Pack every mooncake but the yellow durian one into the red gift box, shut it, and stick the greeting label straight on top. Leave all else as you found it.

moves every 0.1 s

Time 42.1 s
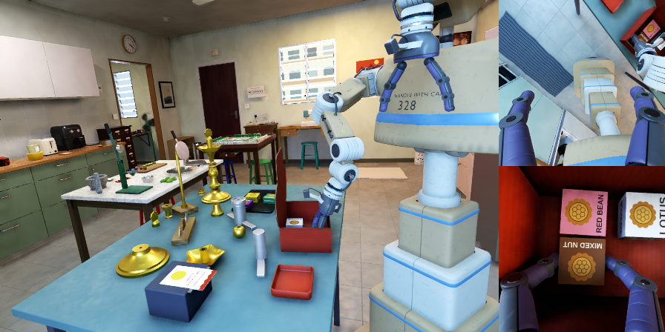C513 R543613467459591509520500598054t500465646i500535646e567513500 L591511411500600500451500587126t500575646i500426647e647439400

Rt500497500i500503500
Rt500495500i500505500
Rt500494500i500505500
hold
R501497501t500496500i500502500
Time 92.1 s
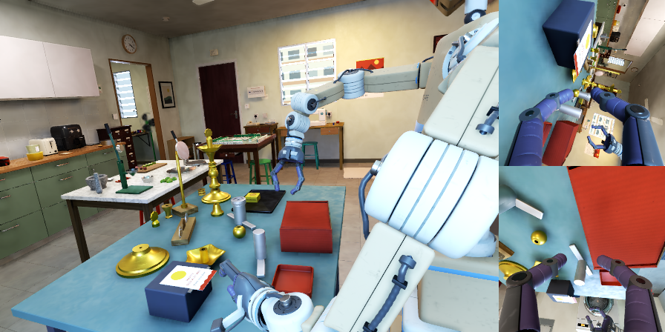C513 R525578485473593474587512452041t500471646i500528647e595494517 L481591379453526584468406511022t500520646i500481647e541524311

hold
L497502508
L491508515
L488511520
L486512523
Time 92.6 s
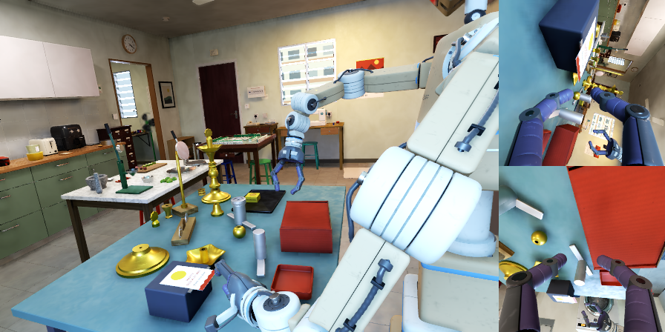C513 R525578486473593474587512452041t500471646i500528647e595494517 L477595386453526584468406511022t500520646i500481647e539528317

L486513522
L487512521
L487506515
L487502509
L488499506
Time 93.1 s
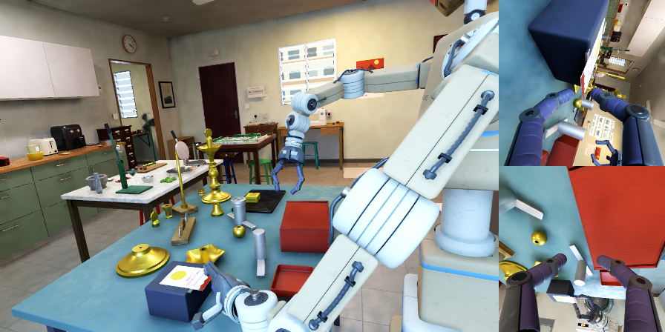C513 R525578486473593474587512452041t500471646i500528647e595494517 L469600395453526584468406511022t500520646i500481647e538537329

L489499505
L494499503
hold
L502497500
hold
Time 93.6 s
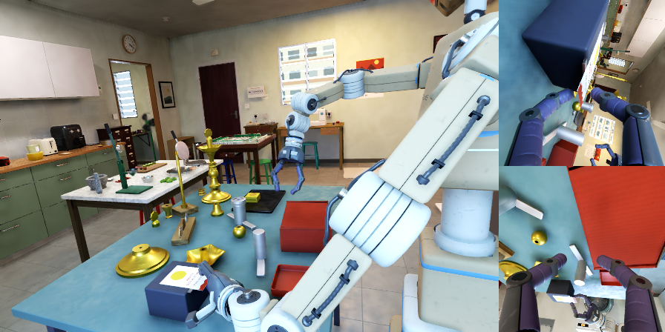C513 R525578486473593474587512452041t500471646i500528647e595494517 L466600396453526584468406511022t500520646i500481647e538539333

Lt500495500i500505500
L501498501
Lt500495500i500505500
Lt500495500i500505500
Lt500495500i500505500
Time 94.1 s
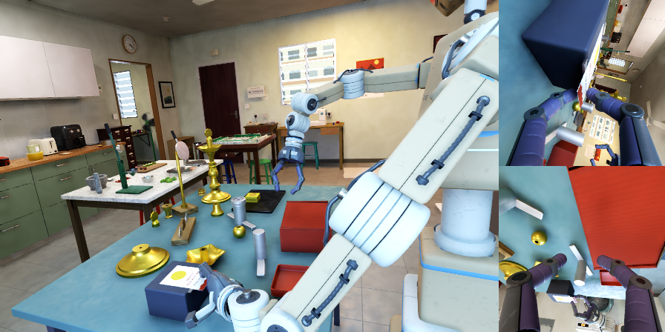C513 R525578486473593474587512452041t500471646i500528647e595494517 L466600396453526584468406511009t500513646i500487647e538539333

Lt500495500i500505500
Lt500495500i500505500
Lt500495500i500505500
Lt500500499i500505500
L501497501t500497498i500505497
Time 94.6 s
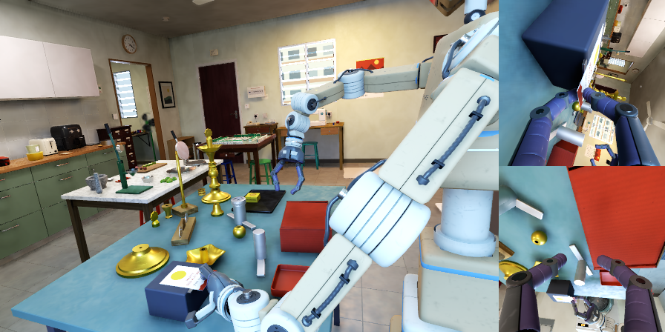C513 R525578486473593474587512452041t500471646i500528647e595494517 L466600396453526584468406511000t500508646i500492647e538539333

Lt500491495i500513493
L500497501t500485493i500519489
Li500520489
hold
hold
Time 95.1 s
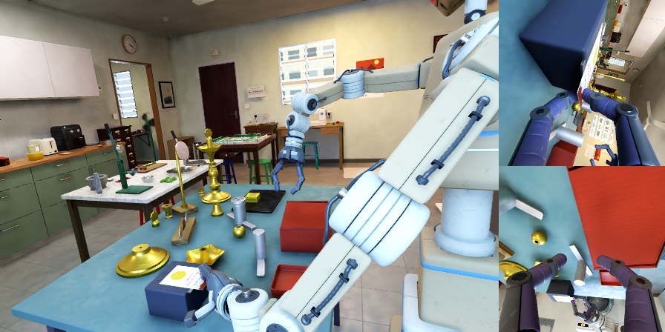C513 R525578486473593474587512452041t500471646i500528647e595494517 L466600396453526584468406511000t500507645i500495646e538540333

R503499509500492500500 L500494500
R505499518500484500500 L500489500
R505499521500481500500 L500486500
R505498519500483500500 L501484500
R504498511500490500500 L503477500
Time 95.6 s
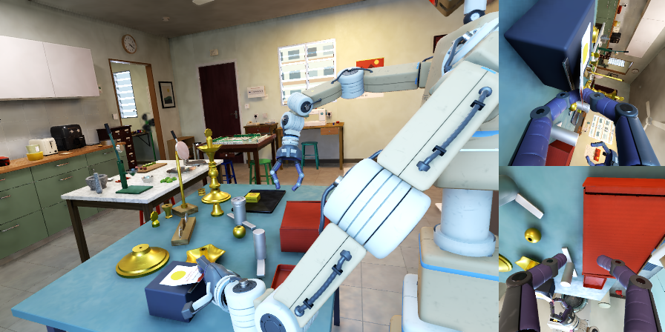C513 R526578494481593467597511477041t500471646i500528647e594493516 L465595396453526584467406511000t500506645i500495645e536534329

R503498504 L507469499
L515463499t500492496i500512494
L522462503t500496498i500507497
L530472520t500495498i500508497e499476486
L536486539t500493497i500510495
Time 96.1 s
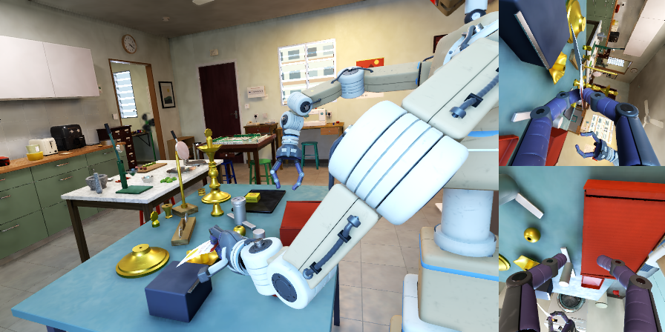C513 R527578494482593467597511478041t500471646i500528647e594493515 L476579401452526584468406511000t500507645i500495646e534517316

L538495551t500494497i500508496
L538500554500502501500t500495498i500507497
L537502555
L536502556501501500500e490520533
L536501557e491521539
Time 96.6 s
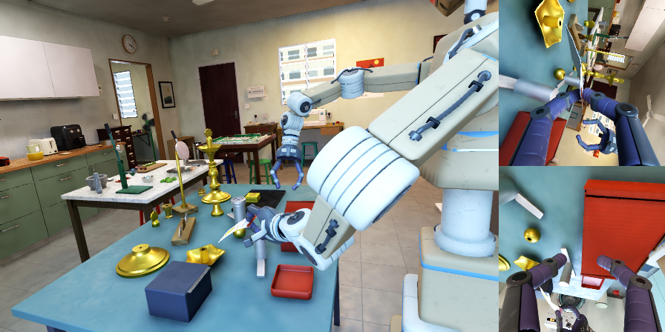C513 R527578494482593467597511478041t500471646i500528647e594493515 L496580430454526585468406511000t500507645i500494646e530524327

L535501556e495523542
L536501554500499500500e499524543
L539499552500498499500e503525544
L545496547500498499500e509526543
L551493543500497499500e515528545
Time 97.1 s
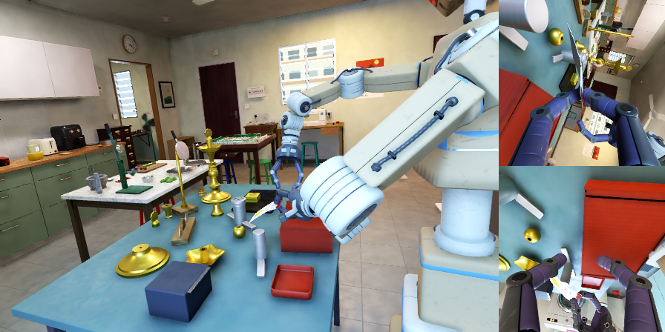C513 R527578494482593467597511478041t500471646i500528647e594493515 L518580457452526584467406510000t500507645i500494646e532537350

L553492538500495499500e523529547
L556491536500495499500t500493497i500508496e531530550
L556492533500495499500e539528551
L551495527500495499500t500494498i500507497e543524547
L535505517500496500500e534516530
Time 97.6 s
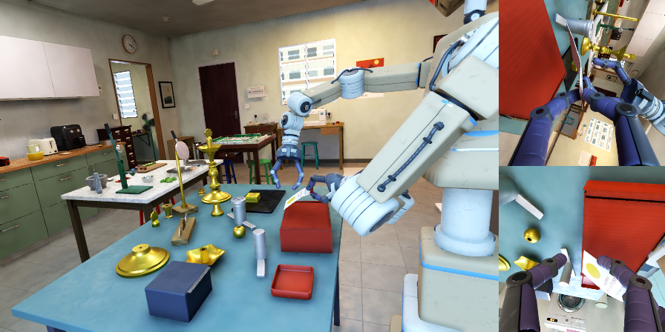C513 R527578495482593467597511478041t500471646i500528647e594493515 L544577473446528579464407508000t500507645i500494646e550552375

L518514508
L507511502501499500500t500495497
hold
hold
hold
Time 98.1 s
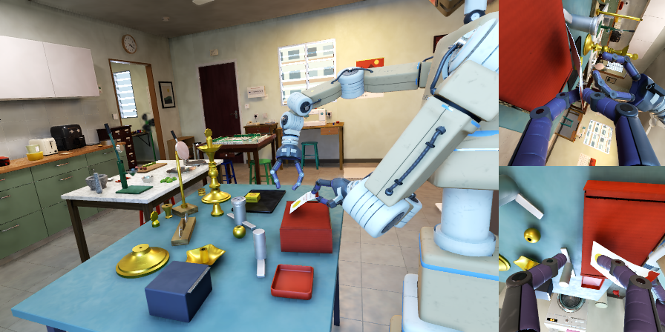C513 R527578495482593467597511478041t500471646i500528647e594493515 L549581475444527578464407506000t500507645i500494646e557555378

hold
hold
R502498498 L500499498
R501498497
L500499498
